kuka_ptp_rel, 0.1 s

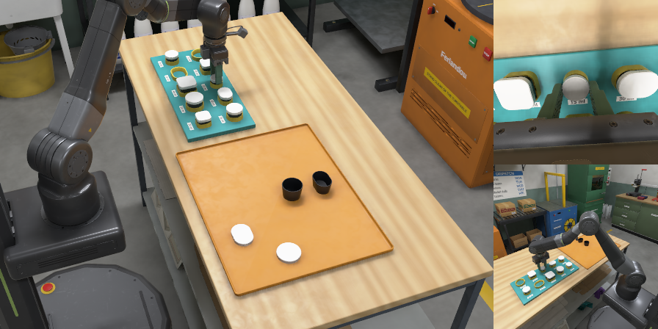R joints -39 51 62 0 67 39, 580 338 870, 0 0 -100, -1 -100 0, 38. Torso joints 388. Base. Camera 69 -1273 2015, 27 69 -67, 94 -35 1

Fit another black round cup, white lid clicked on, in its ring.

GRIP(52.4)
